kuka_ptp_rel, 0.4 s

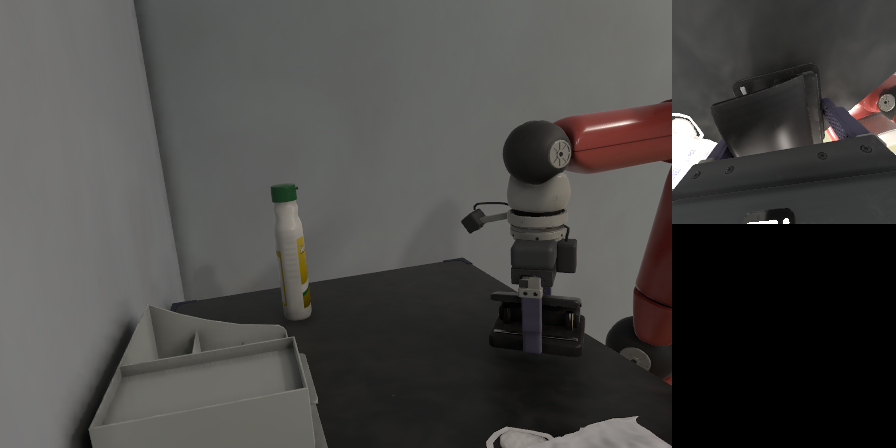R joints 27 -16 66 97 15 90 50, 264 293 46, 0 0 -100, -21 -98 0, 99. Torso joints 181. Camera 330 961 348, 27 -94 -22, -96 -26 -10

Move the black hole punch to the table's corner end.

PTP_REL {A1 -0.53, A2 0.34, A3 -3.16, A4 0.72, A5 -0.68, A6 -0.07, A7 -2.69}
GRIP(88.7)
